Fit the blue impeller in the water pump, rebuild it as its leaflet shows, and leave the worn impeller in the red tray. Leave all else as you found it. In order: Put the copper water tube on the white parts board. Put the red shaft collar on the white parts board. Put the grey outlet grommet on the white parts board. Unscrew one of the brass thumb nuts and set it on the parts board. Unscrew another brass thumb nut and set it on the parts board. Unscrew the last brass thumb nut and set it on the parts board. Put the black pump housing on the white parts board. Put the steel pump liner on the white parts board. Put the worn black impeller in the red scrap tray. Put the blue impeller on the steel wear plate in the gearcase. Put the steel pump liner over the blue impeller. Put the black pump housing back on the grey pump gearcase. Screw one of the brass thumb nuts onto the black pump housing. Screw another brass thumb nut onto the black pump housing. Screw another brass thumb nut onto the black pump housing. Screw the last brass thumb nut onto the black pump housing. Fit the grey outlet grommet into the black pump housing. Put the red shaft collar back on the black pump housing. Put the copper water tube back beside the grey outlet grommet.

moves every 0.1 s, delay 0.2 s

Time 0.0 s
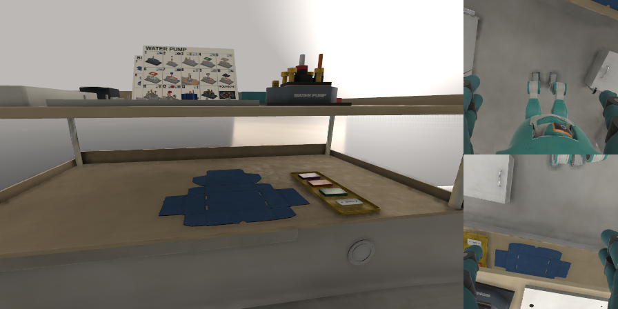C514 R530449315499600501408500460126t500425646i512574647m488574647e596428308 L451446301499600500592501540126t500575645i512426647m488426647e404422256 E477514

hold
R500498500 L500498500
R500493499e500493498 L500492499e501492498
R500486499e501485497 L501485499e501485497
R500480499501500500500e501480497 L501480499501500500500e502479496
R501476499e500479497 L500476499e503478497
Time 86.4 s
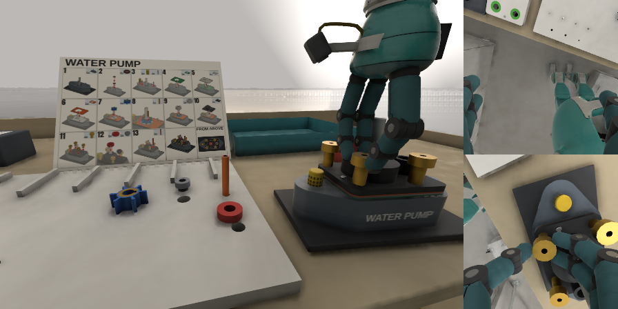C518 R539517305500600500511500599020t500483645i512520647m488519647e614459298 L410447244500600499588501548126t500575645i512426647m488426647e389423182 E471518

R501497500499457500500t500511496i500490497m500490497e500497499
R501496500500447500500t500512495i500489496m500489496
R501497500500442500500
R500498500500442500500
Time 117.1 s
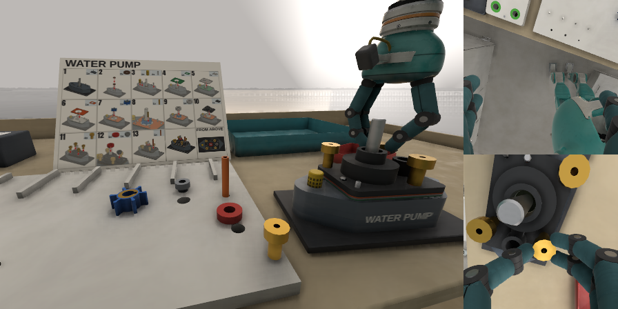C518 R558518325500600500447500585016t500484644i512518646m488518646e622452287 L410447244500600499588501548126t500575645i512426647m488426647e389423182 E471518

R499500499499453501500
R499500499499453500500
R499500499499453500500
R499500499500457500500e499497500
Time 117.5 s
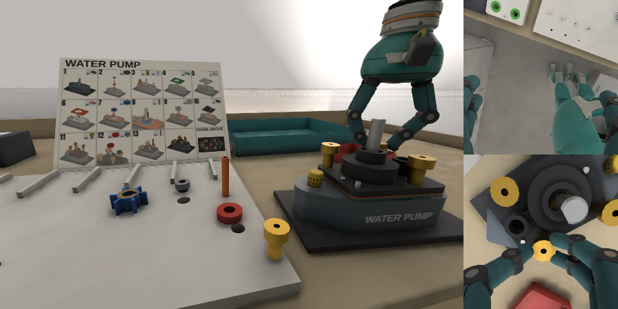C518 R558518325500600500404500529016t500484644i512517646m488517646e622452287 L410447244500600499588501548126t500575645i512426647m488426647e389423182 E471518

R499500498500473500500
hold
R499500498
R499500498499500500500
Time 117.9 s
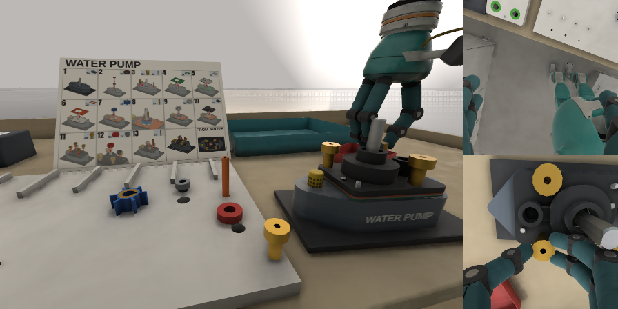C518 R558517326500600501402501479016t500484645i512517646m488517646e622451287 L410447244500600499588501548126t500575645i512426647m488426647e389423182 E471518

hold
R500500499500500500500
hold
hold
hold
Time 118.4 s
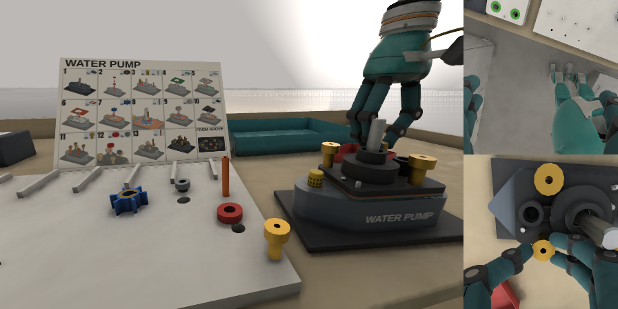C518 R558517326500600501402501479016t500484645i512517646m488517646e622452287 L410447244500600499588501548126t500575645i512426647m488426647e389423182 E471518

R500500500500500500500
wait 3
Rm500490496
R500500498500502500500t500507498i500495499m500495499
R499500497499505501500t500499500i500501500m500501500
R499500497499517501500t500498500i500502500m500502500
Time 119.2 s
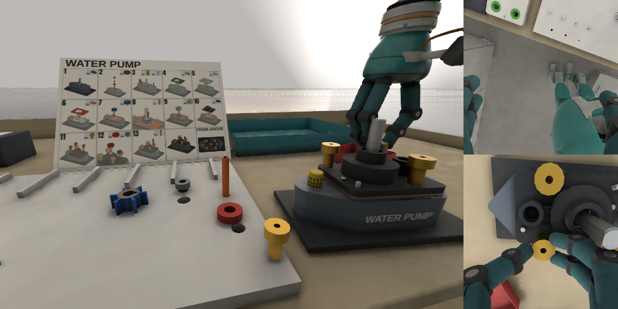C518 R558517326500600501402501480017t500483645i512517646m488517646e622451287 L410447244500600499588501548126t500575645i512426647m488426647e389423182 E471518

R499501498500531500500
R500500499500540499500i500501500
R500500499500544499500
R500500500501546500500
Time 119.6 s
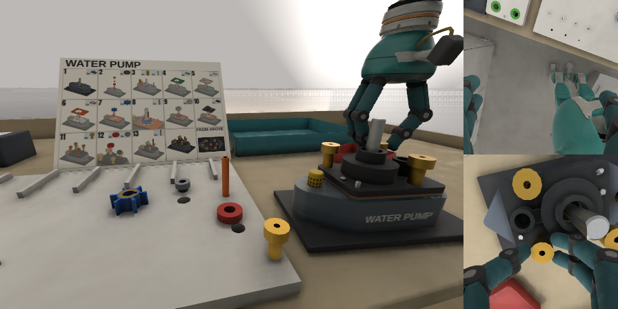C518 R558518325500600500401500512021t500481645i512519646m488520646e622451287 L410447244500600499588501548126t500575645i512426647m488426647e389423182 E471518

R500500500501546500500
R500500499500547500500
R499500499500547500500
R500500499500547499500
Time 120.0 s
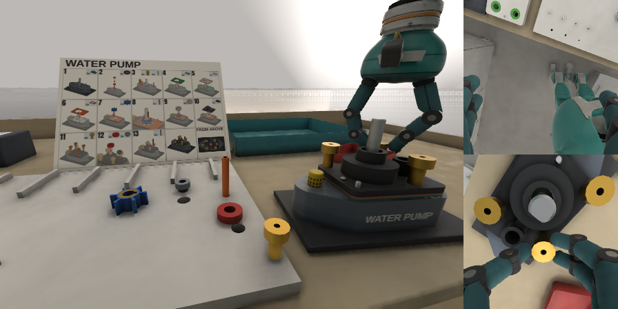C518 R558517325500600500439500579022t500481645i512519646m488521646e622451287 L410447244500600499588501548126t500575645i512426647m488426647e389423182 E471518

R500500500500546499500m500498499
R499500500500547500500m500497499
R499500500501543500500i500499500
R500500499500527500500
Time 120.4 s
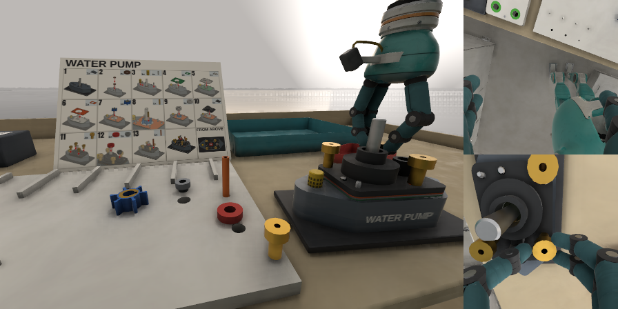C518 R557517325500600500506500600022t500481645i512519646m488520646e622452287 L410447244500600499588501548126t500575645i512426647m488426647e389423182 E471518

hold
R500500500500501500500m500498500
hold
Rt500502501i500500501m500501501
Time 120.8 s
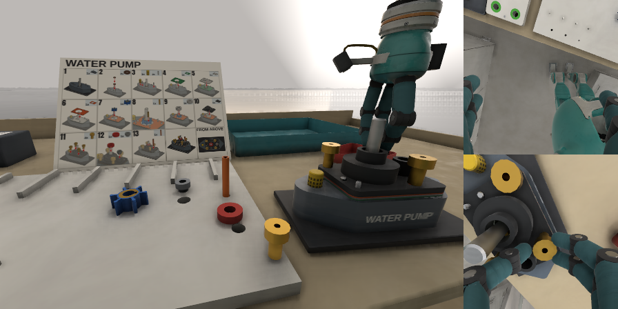C518 R557517325500600500529500596021t500481645i512519646m488519646e622452287 L410447244500600499588501548126t500575645i512426647m488426647e389423182 E471518

Rt500501500i500499500m500499500
R500500500500498500500t500506498i500494499m500495499
R500501500500497500500t500511495i500489496m500490497
R500501499500495500500t500514494i500487495m500488496
R500500499500484500500t500507497i500493497m500494497
R501500499500472500500t500509497i500491497m500492497
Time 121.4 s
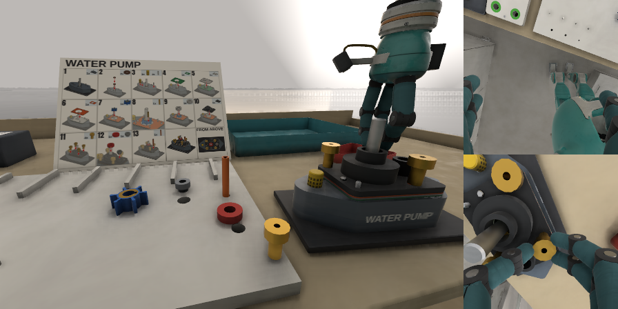C518 R557517325500600500527500596016t500485644i512518646m488518646e622452287 L410447244500600499588501548126t500575645i512426647m488426647e389423182 E471518

R501500500500462500500t500511496i500489497m500490497
R500499500499456500500t500508497i500491498m500492498
R500500500499454500500
R500500500500454501500t500509496i500491497m500491497
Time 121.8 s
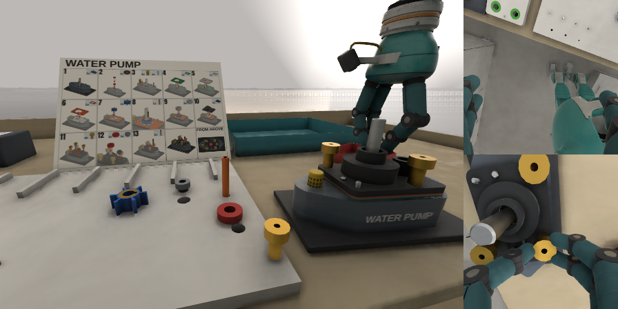C518 R558518325500600500489500599015t500485644i512518646m488517646e622452287 L410447244500600499588501548126t500575645i512426647m488426647e389423182 E471518

R500500500500453501500t500511496i500490497m500490497
R500500500499453500500t500513495i500489496m500489496
R499500500499453500500t500514494m500488496
R499500500500454500500i500489496
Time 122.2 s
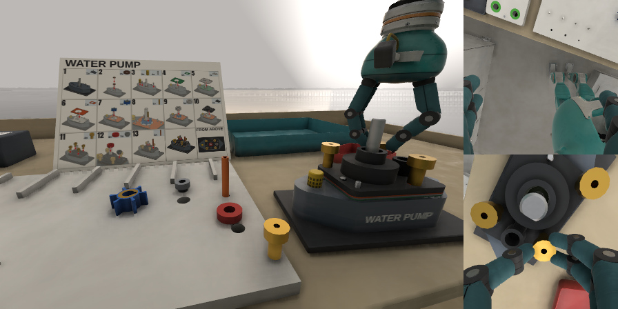C518 R558517325500600500421500561015t500485644i512517646m488517646e622452287 L410447244500600499588501548126t500575645i512426647m488426647e389423182 E471518

R499500499500454500500m500489496
R499500499499456500500e500498500
R499500499499473500500
R499500498499491500500
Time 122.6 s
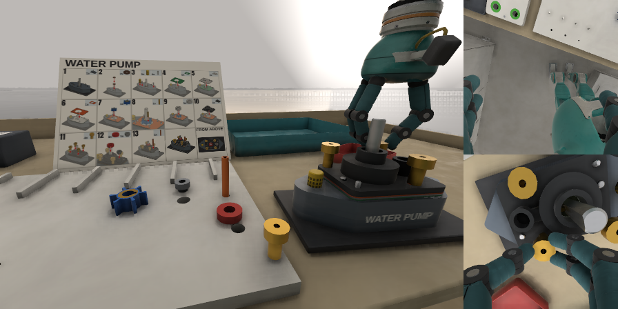C518 R558517326500600501400500495014t500485644i512516646m488517646e622452287 L410447244500600499588501548126t500575645i512426647m488426647e389423182 E471518

hold
R499500498500500500500
R500500499
hold
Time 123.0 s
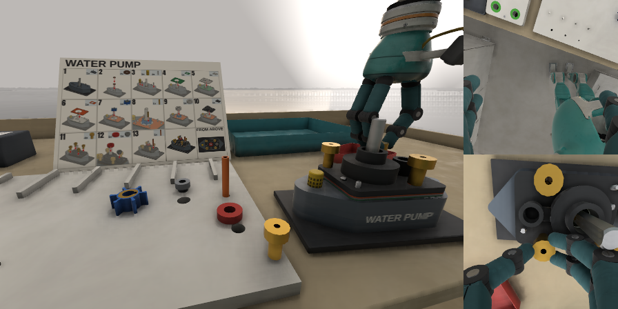C518 R558517326500600500402500479014t500485644i512516646m488516646e622452287 L410447244500600499588501548126t500575645i512426647m488426647e389423182 E471518

hold
hold
R500500500500500500500
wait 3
Rt500513494
R499500499500501500500t500507498i500495499m500495499
R499500498500505500500t500499500i500501500m500501500
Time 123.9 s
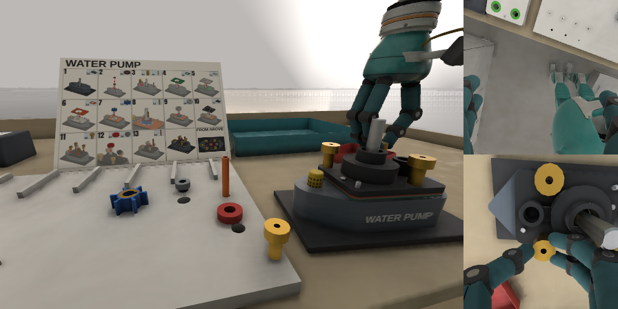C518 R558517326500600500402500479014t500485644i512516646m488517646e622452287 L410447244500600499588501548126t500575645i512426647m488426647e389423182 E471518

R499500498500517500500t500499500i500502500m500502500
R499501498500530500500t500498500i500503500m500502500
R499500498500540500500i500502500
R499500499500545500500t500500499
